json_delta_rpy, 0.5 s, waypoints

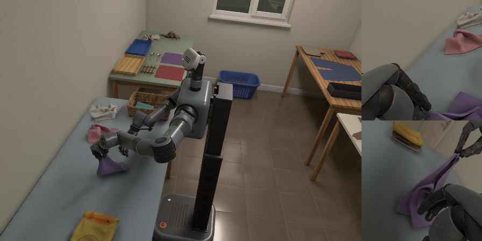R 397 89 878, 0 6 -100, 45 89 6, 55, tips 16 11 123, 27 82 125, 6 82 125, -16 81 121. L 493 270 987, -7 -17 -98, -91 41 0, 0, tips 14 -34 123, 24 -49 125, 6 -50 125, -13 -47 121. Base. Camera -18 1423 2098, 7 -82 -57, -98 -15 9

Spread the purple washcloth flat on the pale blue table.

{"right": {"position": {"x": 13.2, "y": -28.7, "z": 20.8}, "rotation": {"roll": 5.9, "pitch": 10.4, "yaw": -12.7}, "grip": 0.55, "thumb": {"thumb_x": 0.2, "thumb_y": 1.0, "thumb_z": 0.5}, "index": {"index_x": 0.0, "index_y": -1.2, "index_z": -0.2}, "middle": {"middle_x": 0.0, "middle_y": -0.8, "middle_z": -1.1}, "ring": {"ring_x": 0.4, "ring_y": 0.2, "ring_z": 0.0}}, "left": {"position": {"x": 29.2, "y": -7.6, "z": 57.2}, "rotation": {"roll": 0.0, "pitch": 0.0, "yaw": 5.7}, "grip": 0.01, "thumb": {"thumb_x": 6.9, "thumb_y": -31.5, "thumb_z": -13.8}, "index": {"index_x": -2.0, "index_y": 18.6, "index_z": -8.9}, "middle": {"middle_x": 0.0, "middle_y": 9.0, "middle_z": -4.6}, "ring": {"ring_x": -0.5, "ring_y": 0.3, "ring_z": -0.1}}, "base": {"forward": -0.1, "left": -0.1, "turn_left": 0.0}}
